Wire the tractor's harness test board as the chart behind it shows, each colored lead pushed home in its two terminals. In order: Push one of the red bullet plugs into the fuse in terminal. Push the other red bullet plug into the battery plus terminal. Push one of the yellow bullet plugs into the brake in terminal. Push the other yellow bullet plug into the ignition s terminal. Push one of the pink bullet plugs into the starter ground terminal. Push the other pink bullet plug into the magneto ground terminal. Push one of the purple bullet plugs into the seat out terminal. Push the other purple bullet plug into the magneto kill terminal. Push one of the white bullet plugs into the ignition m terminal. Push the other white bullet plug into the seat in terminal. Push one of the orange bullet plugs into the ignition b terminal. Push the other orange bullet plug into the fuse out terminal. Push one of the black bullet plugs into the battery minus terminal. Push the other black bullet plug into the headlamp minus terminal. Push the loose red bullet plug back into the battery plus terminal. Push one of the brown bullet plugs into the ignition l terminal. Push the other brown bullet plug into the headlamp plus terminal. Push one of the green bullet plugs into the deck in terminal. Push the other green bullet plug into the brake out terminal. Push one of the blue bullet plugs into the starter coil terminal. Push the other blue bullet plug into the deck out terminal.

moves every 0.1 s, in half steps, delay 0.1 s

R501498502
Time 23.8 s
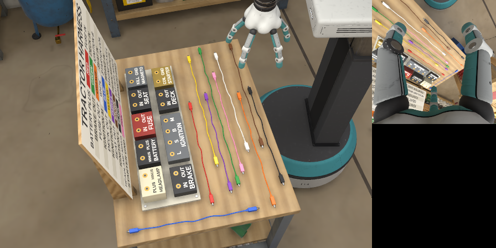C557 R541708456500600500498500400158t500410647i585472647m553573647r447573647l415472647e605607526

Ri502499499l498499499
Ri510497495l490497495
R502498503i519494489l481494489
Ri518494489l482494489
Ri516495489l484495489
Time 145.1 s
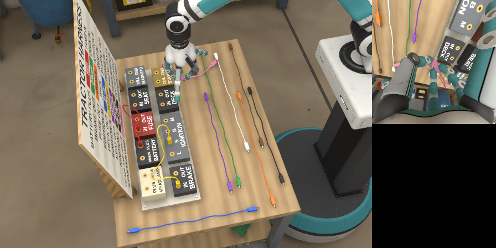C557 R479753474497600501407496537020t500483646i612463629m512514647r488514647l388464630e571642470

R449488582508472523500
R448488584508472526500m489500496
R447496582505472525500
R446506580504472524500r512498496
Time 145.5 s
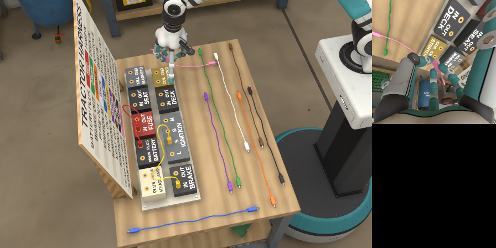C557 R467752492478598503404478516020t500483646i612463629m511514647r488514647l388464630e570643476

R459538557504472524500
R477574523502472525500m488500496
R492580503500474524500r512498495
R501562497498476523500
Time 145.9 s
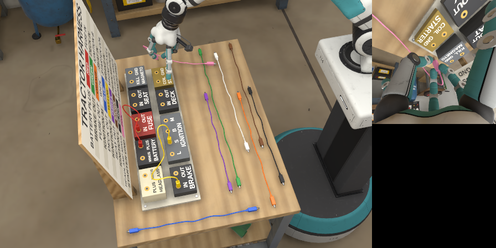C557 R459766499460591497409459493020t500483646i612463629m511515647r489514647l388464630e566649482

R504546499497478521500
R506532501498482516500m487499496r513499495
R503518501500488510500
R502506499499494506500
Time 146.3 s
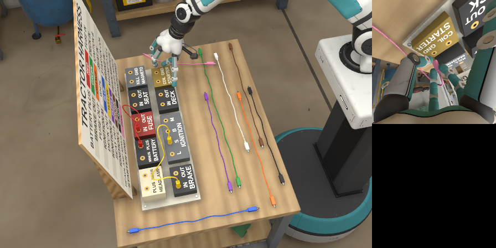C557 R459772499452587491414451484020t500483646i612463629m511515647r489514647l388464630e565651485

R503502501
Rm487498496
Rm486498496
Rr514499495
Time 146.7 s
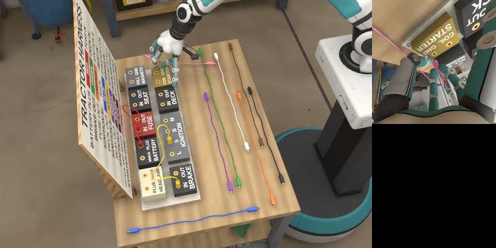C557 R459772499451587490415450483020t500483646i612463629m511515647r489514647l388464630e565651485

hold
Rm486498495
hold
R503498498
Rm485497494
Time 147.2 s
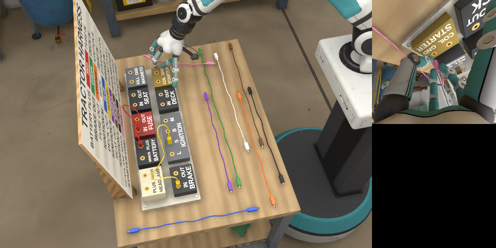C557 R459772499451587490415450483020t500483646i612463629m511515648r489514647l388464630e565651485

Rr515498495
R502498499
hold
hold
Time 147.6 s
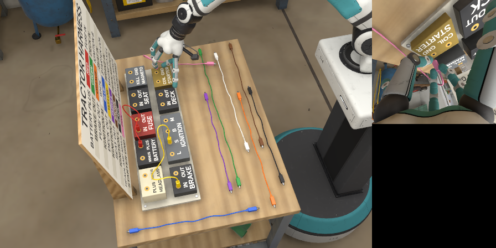C557 R459772499451587490415450483020t500483646i612463629m511515647r489514647l388464630e565651485

R498504497m485497493r515498494
R490512492
R487516492
R494510494m484497493r516499494
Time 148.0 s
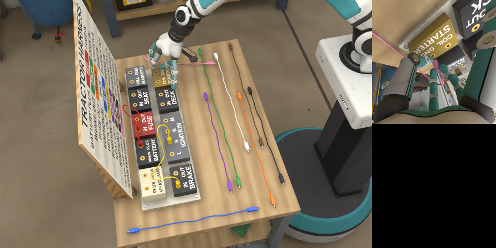C557 R457775498451587490415450483020t500483646i612463629m511514647r489514647l388464630e563653484

R502506499
R503504501
R506504501
R507504500
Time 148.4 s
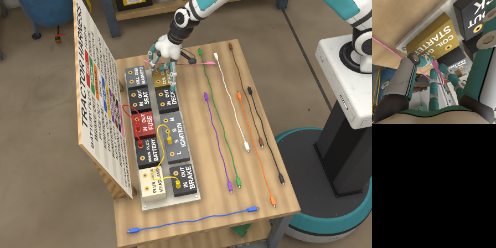C557 R458776498451587490415450483020t500483646i612463629m511514647r489515647l388464630e562654485

R507500500501500494500
R506498498503500483500r517498493
R504498499505500475500
R506496501505500472500m483497493
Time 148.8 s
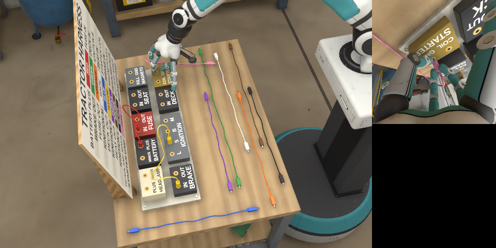C557 R458776497462592492409462482021t500483646i612463629m511515647r489516647l388464630e561655484

R506496501506500469500
R506496501506500469500m483496493r517496493
R506496501507500471500
R506498501506500469500r517495492
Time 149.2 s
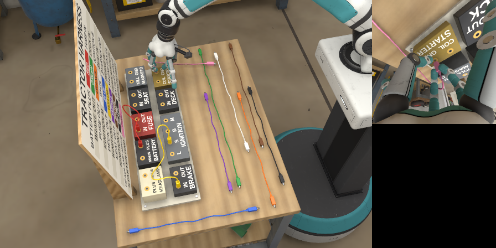C557 R459775498480598496404480481021t500483646i612463629m511515647r489516647l388464630e557660482

R506498501505500475500m483496493r517494492
hold
Rr518494492
Rr518493492
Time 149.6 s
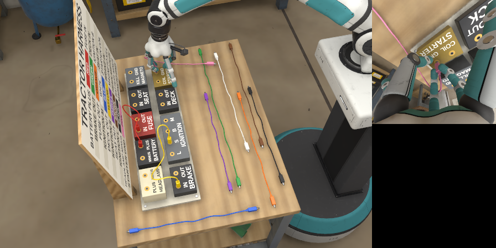C557 R460774498491600498402491481021t500483646i612463629m511514647r489516647l388464630e554664482

R503500501m482496493
Rr518492491
R503504501
hold
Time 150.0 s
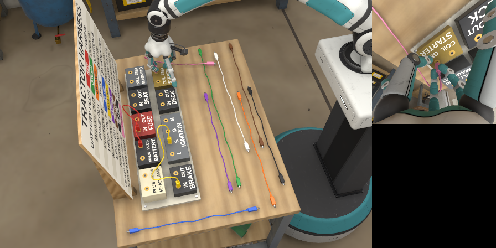C557 R460774498491600498402491480020t500483646i612463629m511514647r489516647l388464630e554664482

R504506499
R504508499r519492490
hold
R503508501r519492490
R503510501r519492490
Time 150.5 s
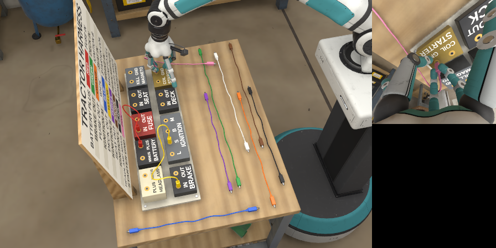C557 R460775498490600498402490480020t500483646i612463629m511513647r489515647l388464630e554664482

Rm482498492r519492490
R506510501r519492490
Rm482499493r519492490
hold
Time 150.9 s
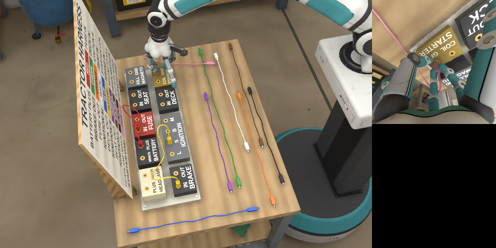C557 R459775498490600498402490480019t500483646i612463629m511513646r489514646l388464630e554665482

hold
R506510501r520492490
R506512501m481500494
R506514501
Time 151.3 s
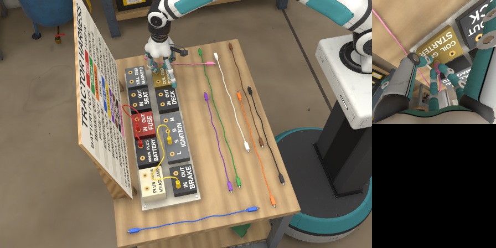C557 R459775498490599498402490480019t500483646i612463629m511513646r489514646l388464630e554665482

R506514501
R506516501m481501494r520493491
R506516501
R507516500r520494491
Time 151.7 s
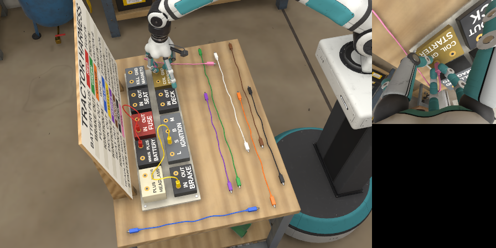C557 R459776498490599498402490480018t500483646i612463629m511513646r489513646l388464630e554665482

R508516502m480502495
hold
R508510502r520495491
Rm480502494
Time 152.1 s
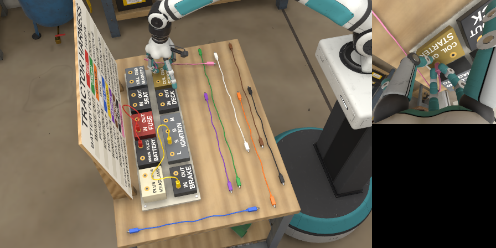C557 R460777498490599498402490480019t500483646i612463629m511513647r489513646l388464630e554665482

R506512501m479502494r520495491
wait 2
R506504501m479503494r520496491
R506496501
R506494501
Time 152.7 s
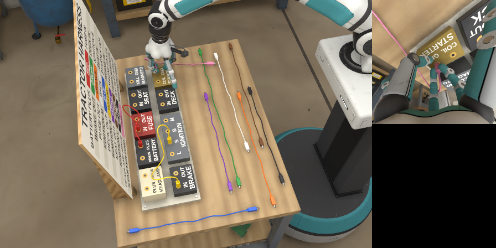C557 R460776498491600498402490480020t500483646i612463629m511514647r489514647l388464630e554665482

R504492502
Rm479501493
hold
Rm478500491
Rr521493489
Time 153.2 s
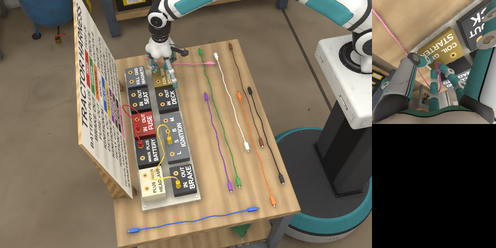C557 R460776498491600498402491480021t500483646i612463629m511516648r489516648l388464630e554664482

R503496501t500499500m479500491r520494489
R508502502t500495500m481503491r518497489
R517506503t500492500m484507492r515501490
R517506503t500489500m487510492r512504490
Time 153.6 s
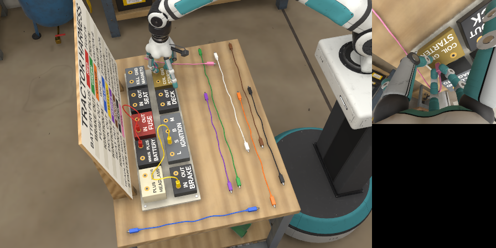C557 R461776498491600498402491480025t500480646i612463629m511518647r489518647l388464630e554664482

R514504503t500489500m490511493r509505491
R511502502t500489500m493513494r506507493
R509500503t500491500m494514496r505508495
R509498503t500494500m498510498r504507497
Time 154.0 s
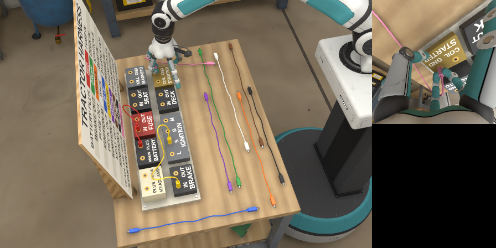C557 R463778499491600498402491480049t500467646i612463629m512531643r488529642l388464630e555663482

R509498503m499507499r502504498
R508498502m500504501r501502500
R508498502m500502501r499500501
R509498503m501500502r498499502
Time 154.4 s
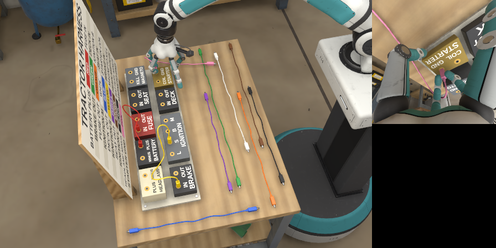C557 R465778499491600498402491480061t500462646i612463629m514538643r488535642l388464630e556662483

R511500502m502498502r497498503
Rm502497502r493497503
R504500499m504495502r492496503
Rm506494502
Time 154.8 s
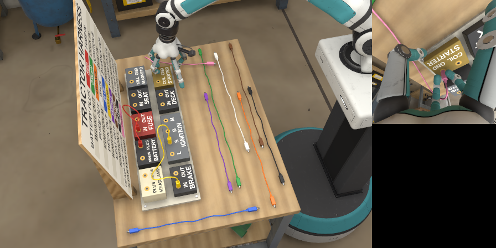C557 R466778500491600498402491480061t500462646i612463629m516537645r483533645l388464630e556661483

R503498501
R506494501
R506490501m501498500
R506478501
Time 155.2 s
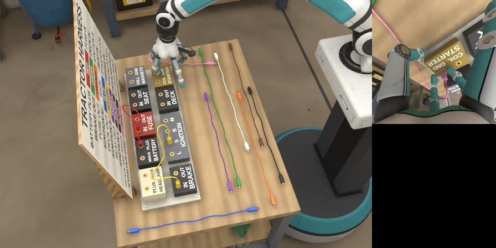C557 R467778500491600498402491480060t500462646i612463629m522532647r478531646l388464630e557660483

R506470501
R503478501
hold
R502498499
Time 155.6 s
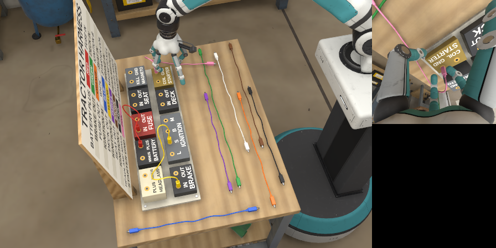C557 R467773500491600498402491481060t500462646i612463629m522531647r478531646l388464630e558658482

hold
R503494501501502497500t500501500m499498500r500499500
R503476501502504492500t500505500m497496500r502496500
R503456501502506484500m497496500r504493500
